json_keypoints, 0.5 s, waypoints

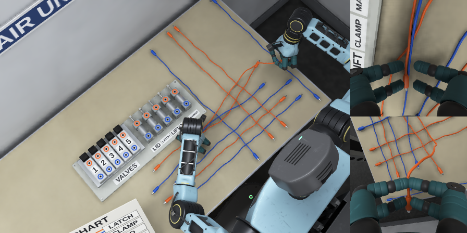R 353 -427 189, -3 31 -95, 89 -43 -17, 0, tips 19 -5 107, 19 5 107, -19 10 107, -19 -10 108. L 437 -25 10, 0 -2 -100, -99 -16 0, 13, tips 19 15 109, 19 -14 109, -19 -15 109, -19 15 109. Base. Camera 133 336 1703, 24 -22 -94, -77 -64 -4
{"right": {"points": [356.5, -463.8, 303.4, 343.8, -422.4, 191.0, 361.5, -431.1, 187.6], "thumb": [18.6, -5.0, 106.7], "index": [18.6, 5.0, 107.4], "middle": [-18.6, 9.6, 106.9], "ring": [-18.6, -10.1, 108.1]}, "left": {"points": [437.0, -22.7, 130.4, 421.3, -27.4, 10.4, 453.6, -22.2, 10.4], "thumb": [18.6, 14.7, 108.7], "index": [18.6, -14.2, 108.7], "middle": [-18.6, -14.7, 109.0], "ring": [-18.6, 14.9, 109.0]}, "base": [0.0, 0.0, 0.000]}

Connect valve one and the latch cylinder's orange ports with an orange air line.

{"right": {"points": [356.5, -464.0, 303.3, 343.8, -422.6, 191.0, 361.5, -431.2, 187.6], "thumb": [18.6, 5.7, 97.5], "index": [18.6, -11.2, 91.0], "middle": [-18.6, -6.9, 92.2], "ring": [-18.6, 7.6, 91.1]}, "left": {"points": [437.1, -23.1, 133.7, 421.3, -27.7, 13.7, 453.5, -22.5, 13.7], "thumb": [18.6, 15.2, 108.7], "index": [18.6, -14.1, 108.8], "middle": [-18.6, -14.7, 109.1], "ring": [-18.6, 14.7, 109.1]}, "base": [-0.1, 0.0, 0.000]}
